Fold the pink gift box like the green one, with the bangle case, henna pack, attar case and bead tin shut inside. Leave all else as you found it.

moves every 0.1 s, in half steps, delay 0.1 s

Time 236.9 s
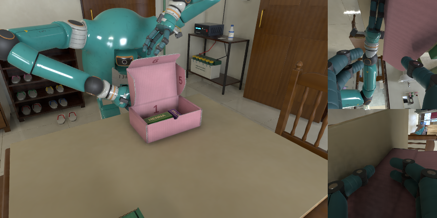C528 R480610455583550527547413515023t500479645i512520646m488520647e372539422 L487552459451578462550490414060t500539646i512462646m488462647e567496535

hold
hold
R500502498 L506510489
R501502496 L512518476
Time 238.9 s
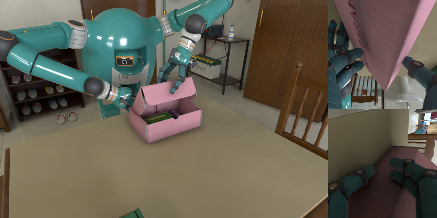C528 R481610453583550527547413515023t500479645i512520646m488520647e371540422 L502580433458588476549500413062t500541645i512462646m488462647e563509511

L509544482535500504500
L507540482534502506500i500501500m500501500
L507534482532502508500t500495500i500504500m500504500
L509532482530502509500t500493499i500505500m500505499
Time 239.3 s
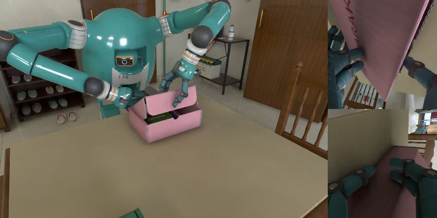C528 R481610453583550527547413515023t500479645i512520646m488520647e371540422 L504589429455589498548523416063t500542645i512461646m488462647e557518500

L509528482526502510500
L509526484522502510500
L506516489512500508500t500496500
Lt500498500
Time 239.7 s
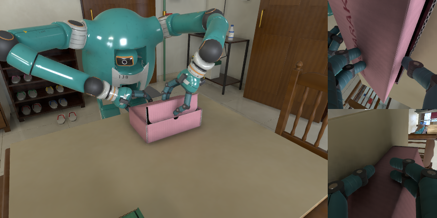C528 R481610453583550527547413515023t500479645i512520646m488520647e371540422 L505594426449585515545541421059t500539645i512459647m488466646e550528490

Li500507499m500499500
Lt500499500i500506499m500498500
Lt500499500
L500502500500500500500i500506500
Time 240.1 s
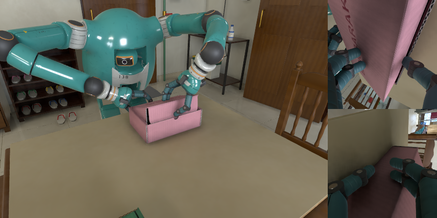C528 R481610453583550527547413515023t500479645i512520646m488520647e371540422 L506594426448584515545541421061t500540645i512459646m488465646e549529489

Lt500496500i500509500m500502500
L500502500500500498500i500508500
L500500498494502487500t500498500i500503500m500501500
L498498498488506476500t500501500i500499500m500498500
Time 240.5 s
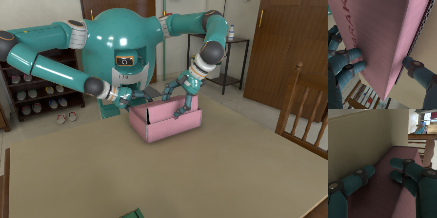C528 R481610453583550527547413515023t500479645i512520646m488520647e371540422 L506594426450585514546541421061t500540645i512459647m488466646e549529489

L498496498484506468500t500502500i500498500m500496500
L498498498482506469500t500504500i500497500m500495500
L499500496481504473500t500505500i500497500m500495500
L501504496482502479500t500509500i500491500m500487500
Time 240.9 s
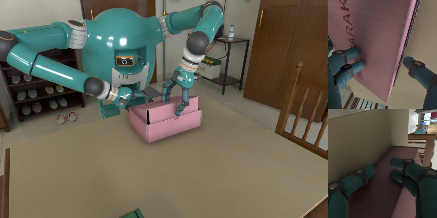C528 R481610453583550527547413515023t500479645i512520646m488520647e371540422 L506593425469595506549521415068t500543645i512454646m488462646e547521490

L503508493481502485500t500508500i500491500
L503510495481502487500i500493500e502476510
L502510498482500489500e500472512
L502508498482500491500e502476512
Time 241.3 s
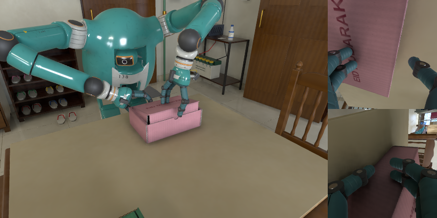C528 R481609453583550527547413515023t500479645i512520646m488520647e371540422 L507594424480598493549504413087t500551646i512444646m488450646e547515492

L500510500486500492500i500501501
L500504500488500492500
R493502507 L498510500491500494500i500503501
R484498513 L498508500491500496500i500504501
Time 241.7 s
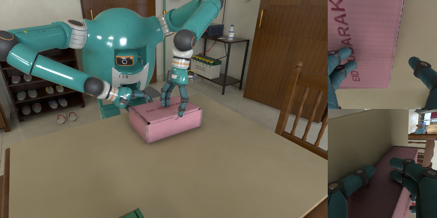C528 R481610453583550527547413515023t500479645i512520646m488520647e371540422 L507596424486598484549493413088t500551646i512443646m488450646e547511494

R462490501 L500506500491500497500i500505501
R438480483 Li500506501
R419474468498500500500 L500494498
R413472459496496501500 L500482500498500498500i500507501
